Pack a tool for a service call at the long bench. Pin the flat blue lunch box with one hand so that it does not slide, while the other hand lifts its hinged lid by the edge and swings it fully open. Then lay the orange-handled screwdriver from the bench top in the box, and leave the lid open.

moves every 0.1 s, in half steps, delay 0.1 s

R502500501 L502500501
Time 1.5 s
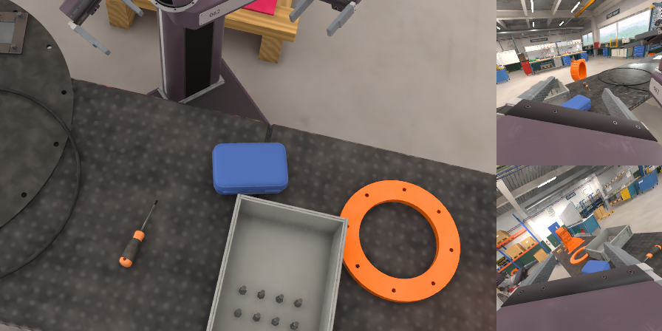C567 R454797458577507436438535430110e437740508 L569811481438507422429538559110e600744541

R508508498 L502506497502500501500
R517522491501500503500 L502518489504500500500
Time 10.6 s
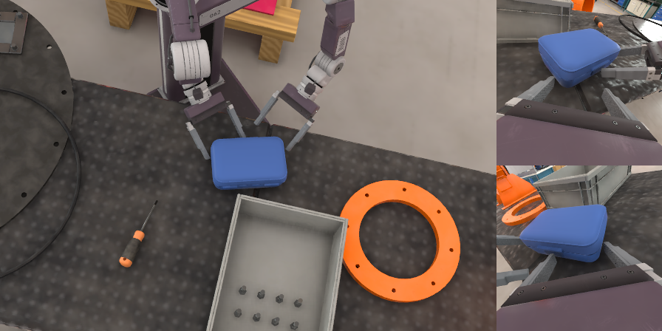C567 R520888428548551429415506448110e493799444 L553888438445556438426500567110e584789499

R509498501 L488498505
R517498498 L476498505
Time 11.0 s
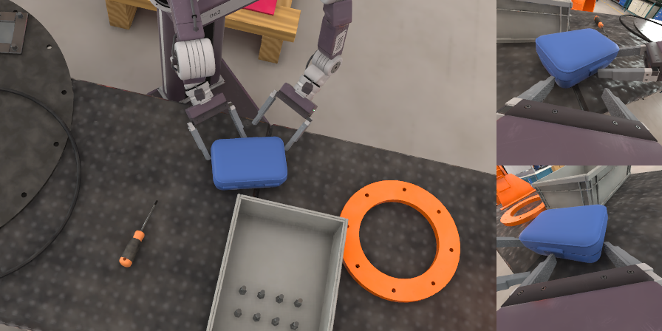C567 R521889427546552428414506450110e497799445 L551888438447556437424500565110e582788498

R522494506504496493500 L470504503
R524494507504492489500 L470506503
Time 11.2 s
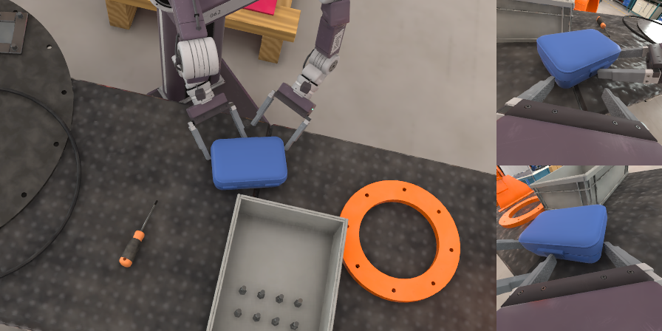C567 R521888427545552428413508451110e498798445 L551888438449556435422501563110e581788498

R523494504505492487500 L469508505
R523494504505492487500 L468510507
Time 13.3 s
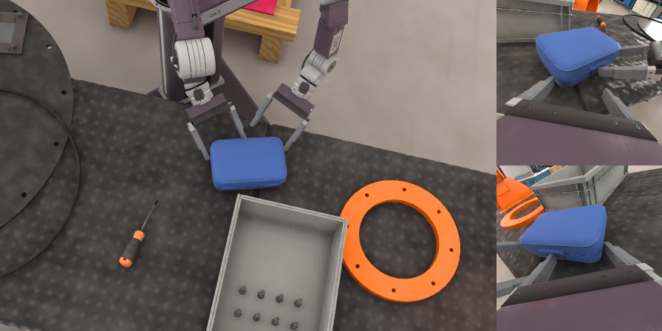C567 R520888427546551428413509451110e496799445 L550889438448556435423502563110e581789498

R529494506504490489500
R530494504505490487500 L470506508
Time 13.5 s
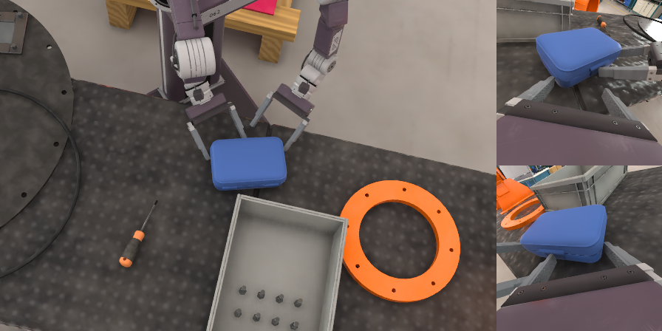C567 R520888427547552428413510451110e496798445 L550889438448556435423502563110e581789498

R530494504506490485500
R530494504507490483500
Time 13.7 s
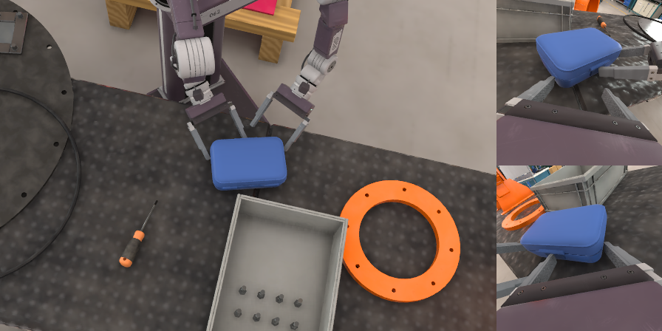C567 R520888427547552428413512451110e495798445 L550889438449556435422502563110e581789498

R530494504506490482500
R530496508506488485500 L470504508
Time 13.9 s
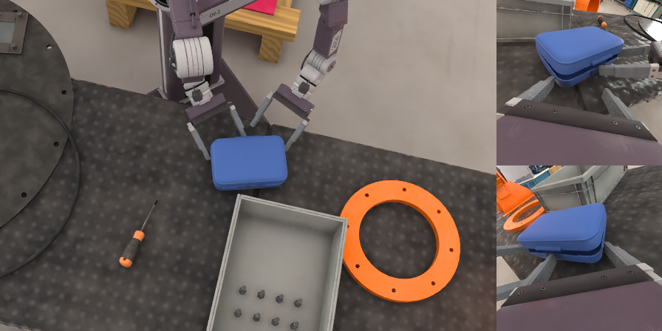C567 R521887426548551429413516453110e494797444 L551889438449556435422502563110e581789498

R529496510506488485500
R529496510505488487500
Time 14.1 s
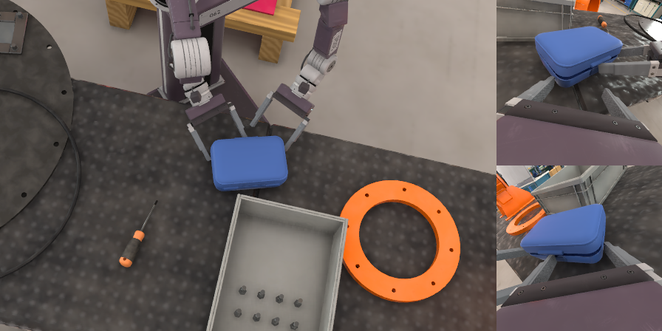C567 R521887426550550429414519453110e492797444 L551889438449556435422501563110e581789498

hold
R528500512504486493500
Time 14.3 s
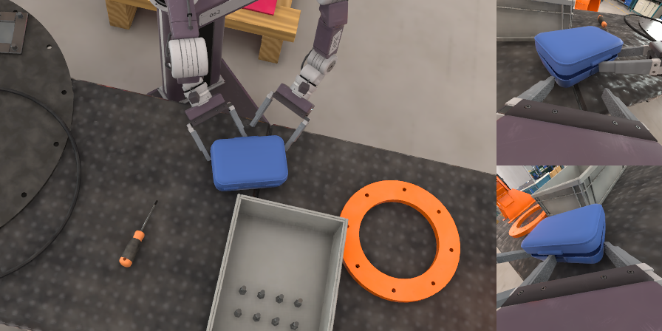C567 R521887426550550429414522454110e492797444 L551889438449557435422501563110e581789498

hold
R528500512
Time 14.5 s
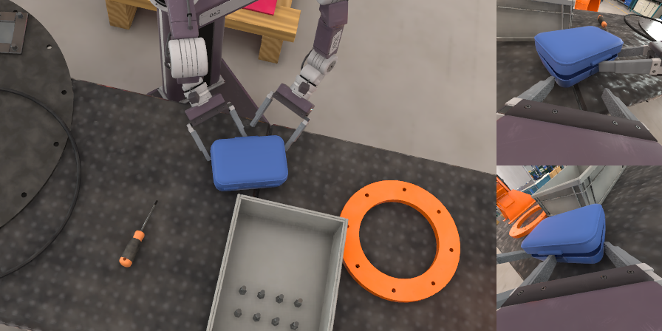C567 R521887426550550430414522454110e491797444 L551889438449557435422501563110e581789498

L471504506
R522498513506490494500 L477504507
R518496517509494493500 L484502507
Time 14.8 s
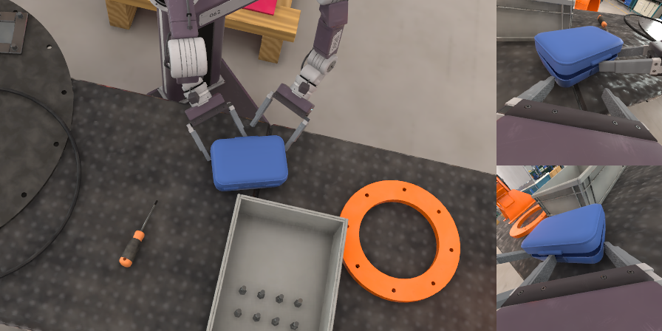C567 R521887426550550430414522454110e492797444 L551889438449557435422501563110e581789498

R513494517511496493500 L489502507
R511492513511496493500 L494500506
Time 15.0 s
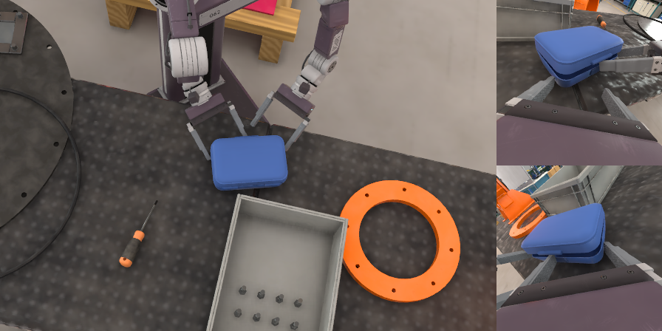C567 R521886427550552431414524456110e492795444 L551889438447556437423501564110e582789498

R505490507509500489500 L497498505
R499486502507504488500 L501496505
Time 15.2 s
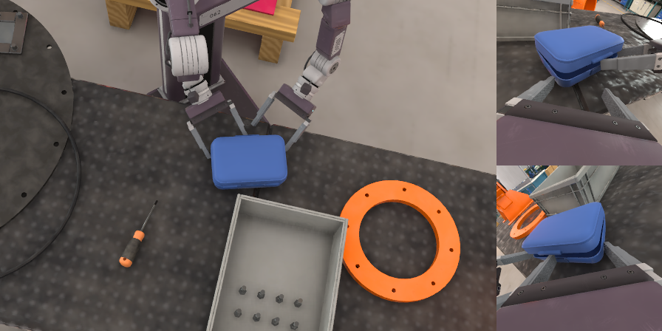C567 R521886428550554432414528458110e491794444 L551889438446556438425500566110e582790498

R492480498506508485500 L509492505
R489476496505510487500 L514484499
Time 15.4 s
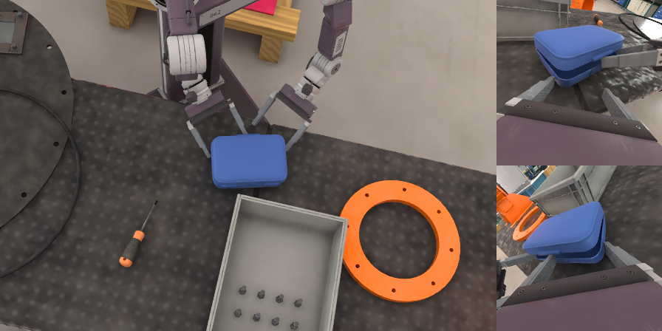C567 R521884428551553432414533461110e489792444 L552889439444556439426500567110e583790499

R489474496504512489500 L514462476500504500500
R488472493501512494500 L514448453503508499500
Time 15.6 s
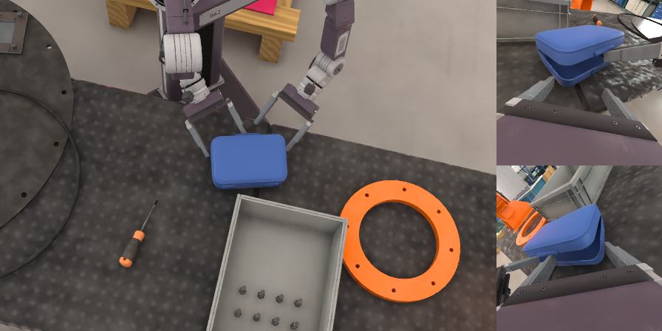C567 R519882427551552431414537465110e488790444 L553887438443556440427500568110e584788499

R491476492496500507500 L512456440504508498500
R494480490491486520500 L511474442502508497500
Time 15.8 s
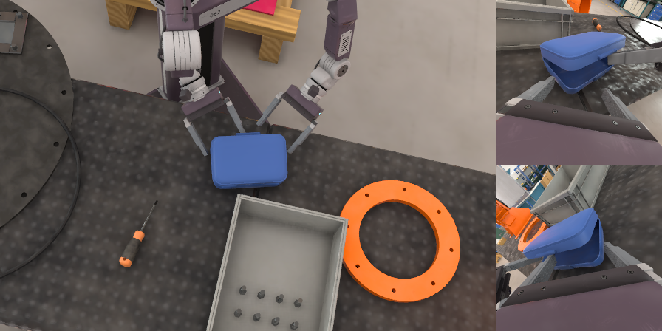C567 R518879426549551430413539468110e488787444 L555881431442557442429499570110e584786499

R496484491487478527500 L508494451501506498500
R497484489488476528500 L506506466501502498500
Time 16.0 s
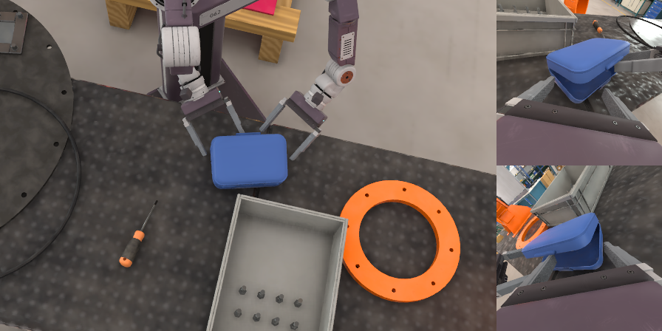C567 R518877425549553431413529461110e486783445 L556879425441558444431499573110e583789499

R493482484488478528500 L504516486
R490476478488480525500 L501522498
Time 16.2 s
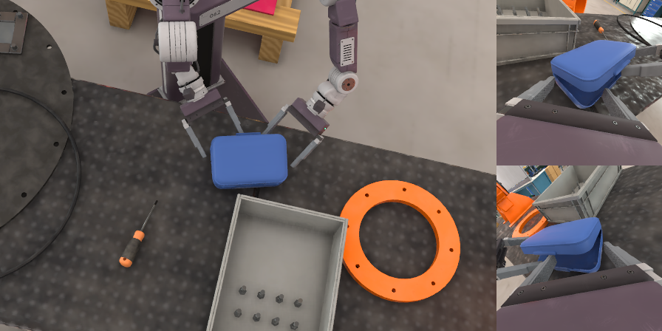C567 R517876423550555433414519452110e485778446 L556881422441559445432499573110e583792498

R494460466489482523500 L501516503
R501444454491484520500
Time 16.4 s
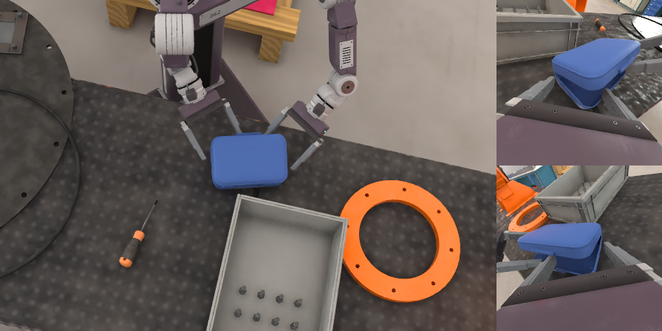C567 R516873420549557434417508445110e483771448 L556882421440558445431499573110e583794498

R506436439496492511500
R508436423500498504500
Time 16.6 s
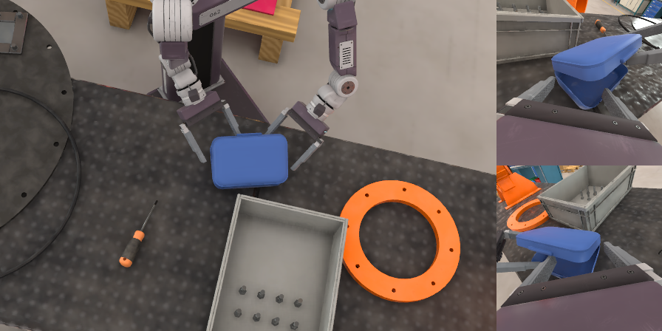C567 R516867415549558435420501441110e483762452 L556882422440558445431498572109e583794498

R507444413
R506456406
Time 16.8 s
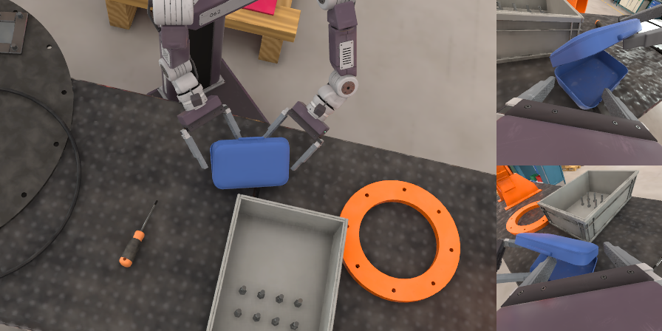C567 R517860406549558435420501440110e483756456 L556882422440558445431498572110e583794498

R506472404
R506484406
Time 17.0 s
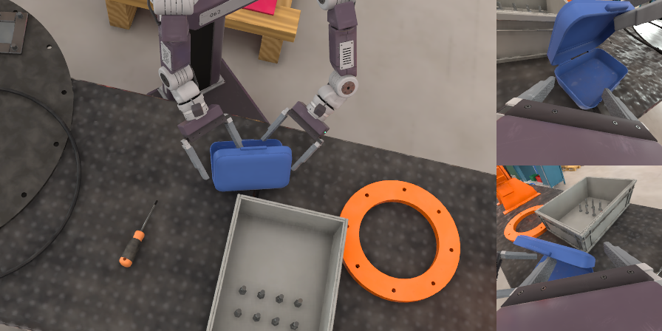C567 R518856396549559435420501440110e483755456 L556882422440558445431498572109e583794498

R506500422
R506510443
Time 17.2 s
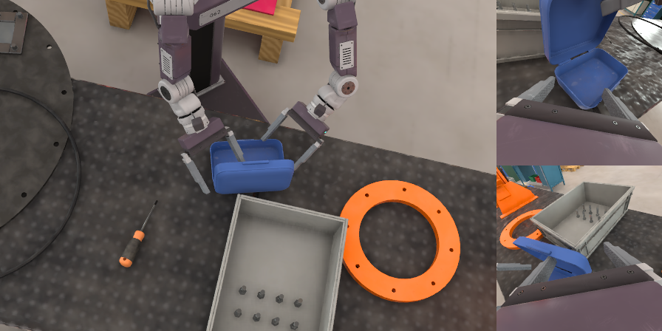C567 R518855385549559435420501440110e484758455 L556882422440558445431497572110e583794498

R505514464
R504512477
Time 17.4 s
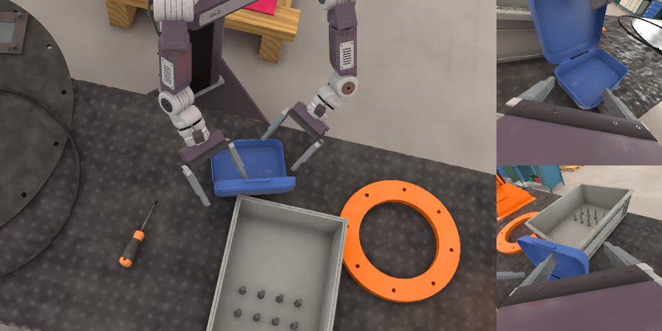C567 R519857380549559435420501440110e484761453 L556882422440558445431497572110e583794498

R502506489
hold
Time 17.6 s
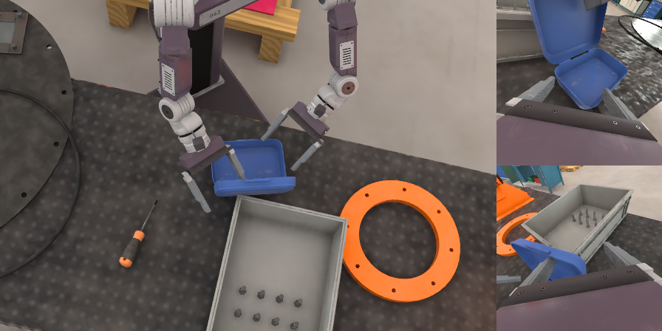C567 R519858377549559435420501440110e484762452 L556882422440558445431497572110e583794498

hold
hold
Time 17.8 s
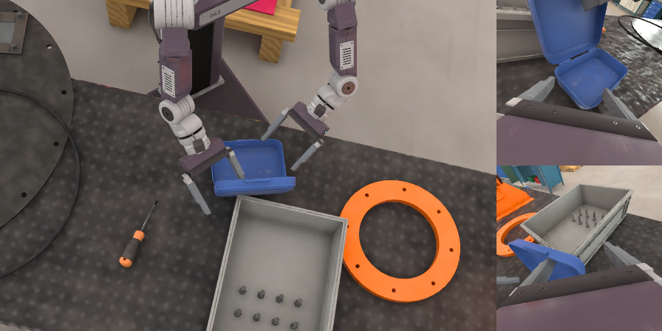C567 R519858377549559435420501440110e484762452 L556882422440558445431498572110e583794498

R500500521 L504494509
R498500543 L511476516
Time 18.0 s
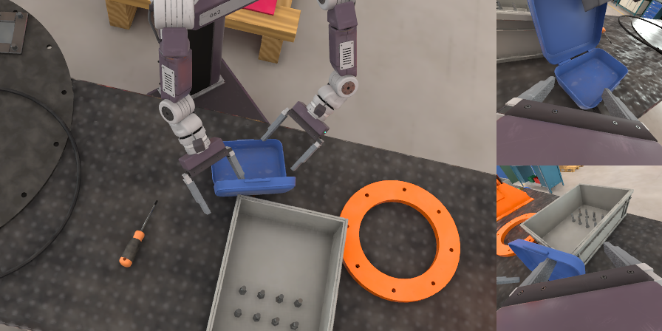C567 R519858378549558435420501441110e484762452 L556882422440558445431498572110e583793498

R493496570 L523448525
R487498590500502500497 L532430537499498497500
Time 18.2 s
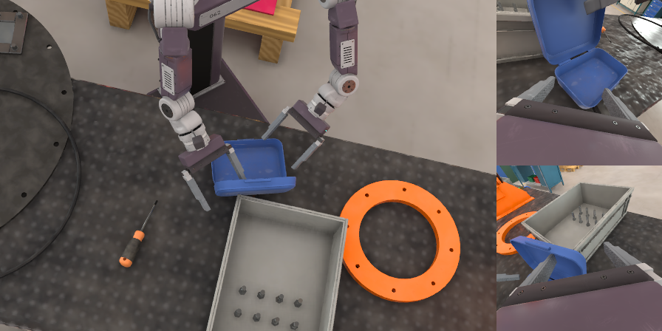C567 R519859383549559435420501441110e484759454 L558879423441559445431499572110e584787499

R463504583500508500500 L545436557501492498500
R435514559500514500492 L557452573503486499500
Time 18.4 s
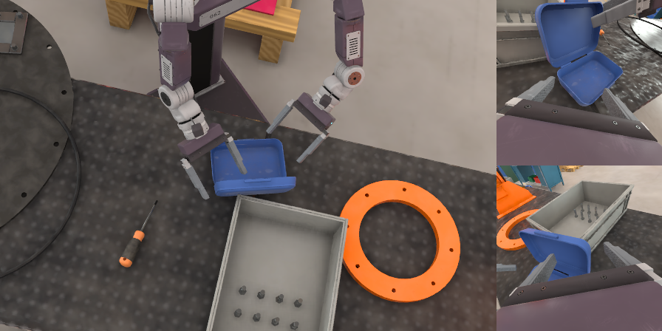C567 R517858392548559434419501442110e482757455 L562872427442559444430500571110e587778502

R414524512503522499500 L562466580503482499500
R403530471503526499495 L563474583504480498500
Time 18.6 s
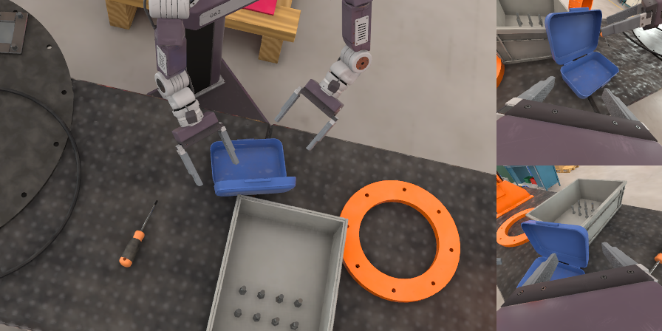C567 R509860397543559432415501447102e478758454 L568867435446560441426499567110e591771507

R400530449502528501500 L563476583504480498500
R402530442503528502494 L562476585504480498500
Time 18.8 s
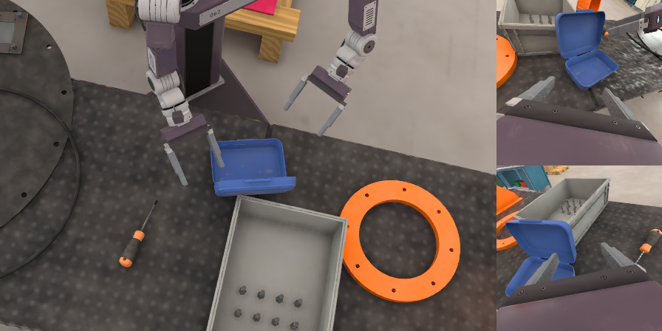C567 R498864393537559428411502455097e473762453 L575865444452561437421499561110e594765512

R405532440503528502500 L563476586503480499500
R409532437503528502492 L565476587503480499500
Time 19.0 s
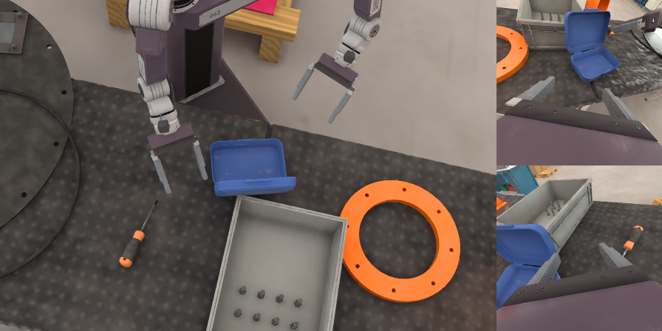C567 R488867386530560426407502464091e469765451 L582862452457562434416500554110e597760518

R414534433503528502500 L563476583505480499500
R416536430503526502492 L555478576505482499500
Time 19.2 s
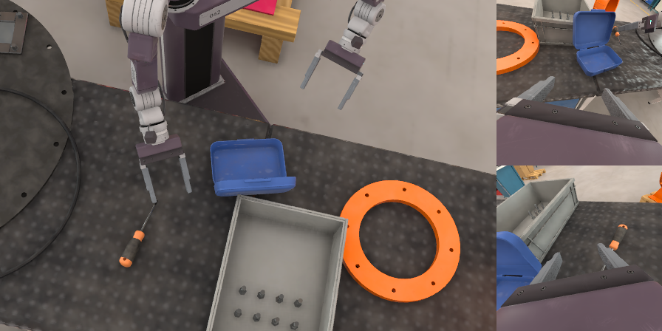C567 R479871379522561424404502473083e467770450 L588860461463563432412500548110e600755524

R417536433503526502500 L543484558503486499500
R422534440503528502497 L530490541501490498500
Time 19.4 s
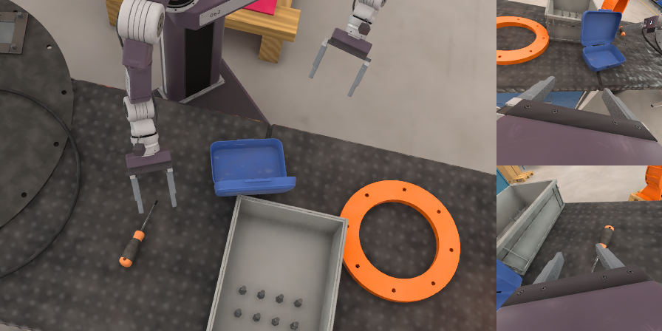C567 R470875372515562423402502482075e464775448 L594857468467564431409499542110e602753529

R438526455503524502500 L515494522
R459518471501516503500
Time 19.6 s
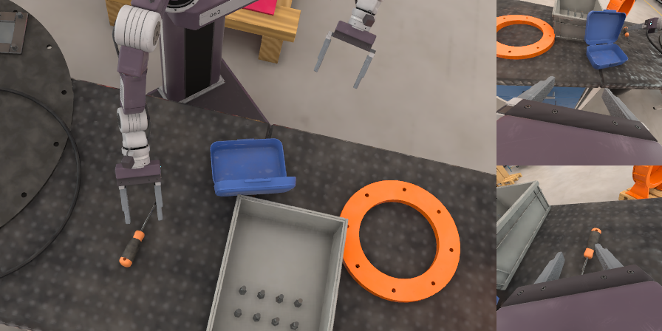C567 R462879366508564423400502491072e464780447 L597857472470564430408500539110e603752531

R478508487501508503500
L501500503
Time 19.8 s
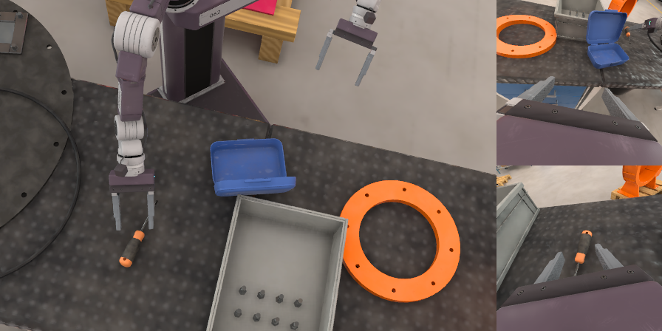C567 R459881363504564423400501496072e463782447 L597856472470565430408500539110e603752532

R499496502500502500500
hold
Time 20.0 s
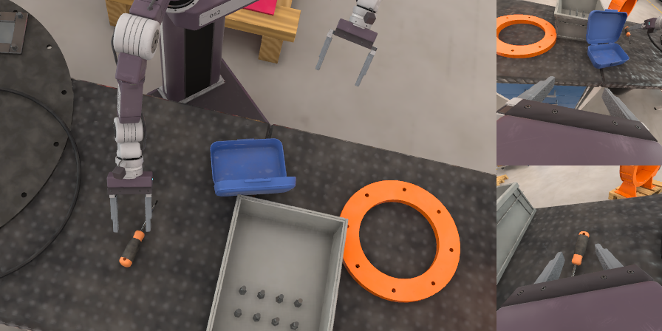C567 R458881363503564424400501496072e463782447 L597857472470565430408500539110e603752532

hold
hold
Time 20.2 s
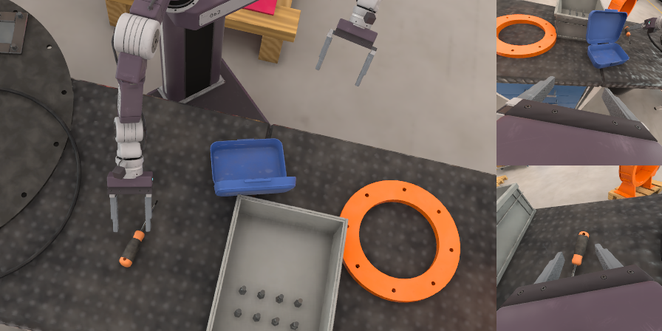C567 R458881363503564423400501497072e463782447 L597857472470565430408500539110e603752532

hold
L500500504
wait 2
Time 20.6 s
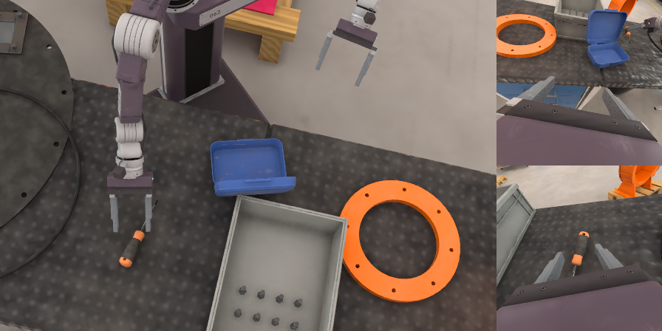C567 R458881363503564423400501497072e463782447 L597857472470565430408500539110e603752532

hold
R501506494
R504516486
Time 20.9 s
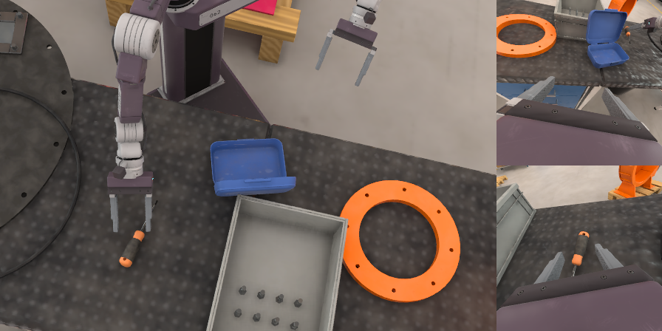C567 R458881363503564423400501497072e463783446 L597857472470565430408500539110e603752532

R505526475
R504534470
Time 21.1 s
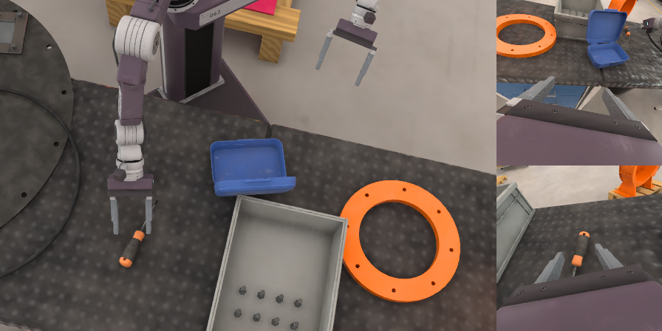C567 R459883360503564423400501497072e464787446 L597857472470565430408500539110e603752532

R501532470
R500526477
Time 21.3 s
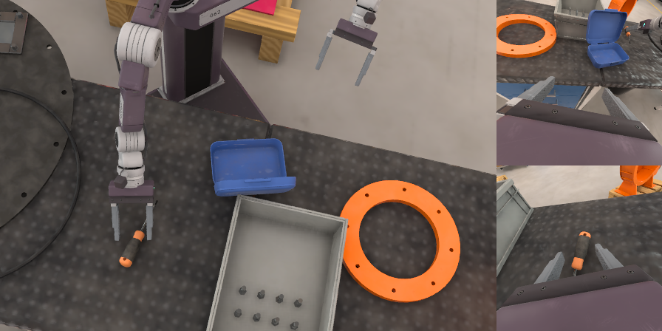C567 R459887357503564424400501497072e465793445 L597857472470565430408500539110e603752532

R501518482
R501514487
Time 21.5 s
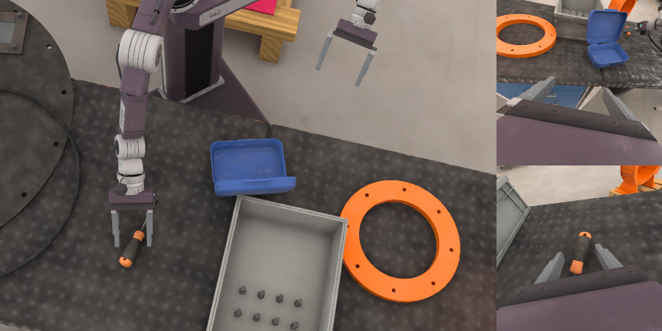C567 R459890354503564424400501497072e465797445 L597857472470565430408500539110e603752532

R501506494
hold
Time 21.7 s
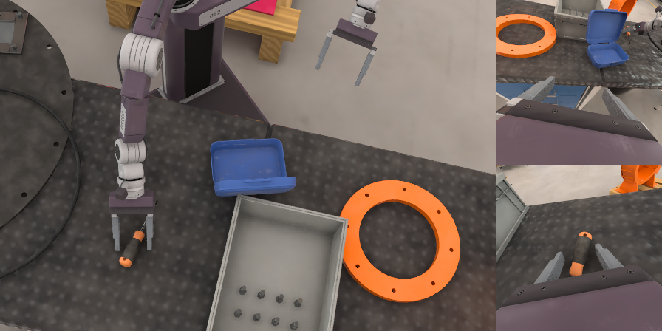C567 R459892352503564424400501497072e465799445 L597857472470565430408500539110e603752532

hold
R501498503500500500493
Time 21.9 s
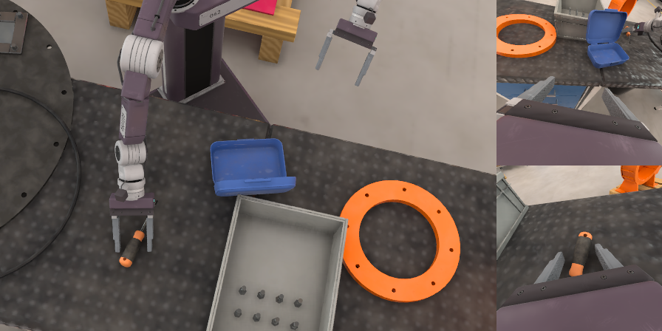C567 R459892352503564423400501497072e465799445 L597857472470565430408500539110e603752532

hold
hold
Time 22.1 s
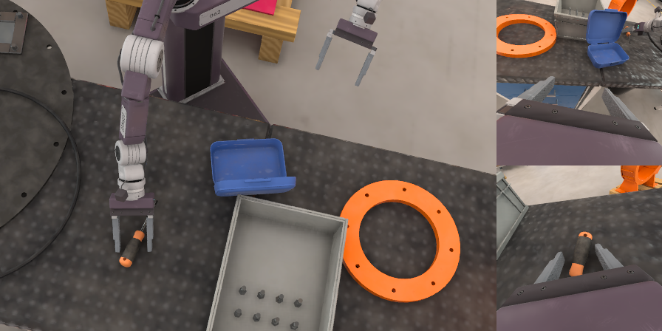C567 R459892352503564424400501497065e465799445 L597857472470565430408500539110e603752532

R499496502500500500493
hold
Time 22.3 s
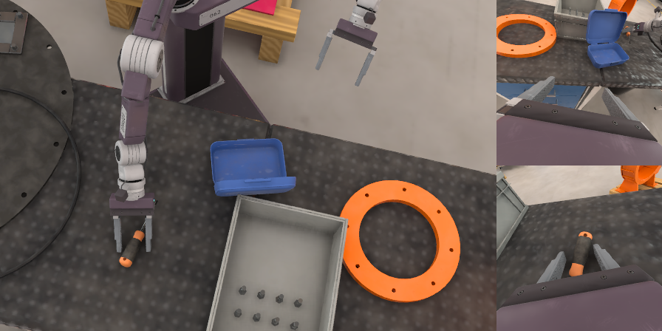C567 R459892352503564424400501497058e465799445 L597857472470565430408500539110e603752532

R501496503499500502493
hold
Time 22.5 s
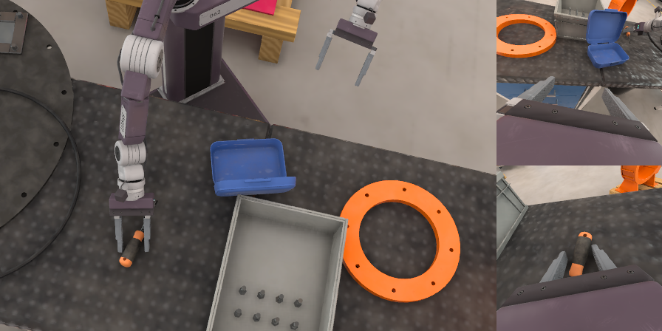C567 R459892352503564424400501497051e465799445 L597857472470565430408500539110e603752532

R501498503500500500493
hold
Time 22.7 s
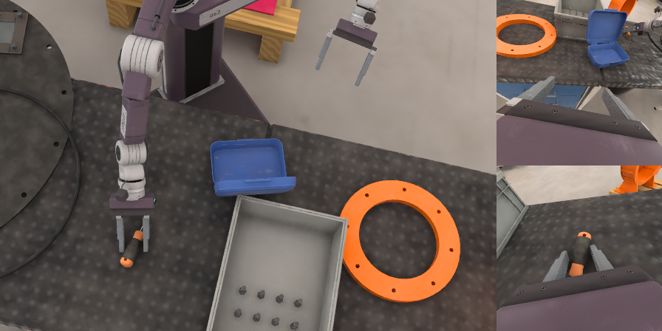C567 R459892352503564423400501497044e465799445 L597857472470565430408500539110e603752532

R501498503500500500493
hold
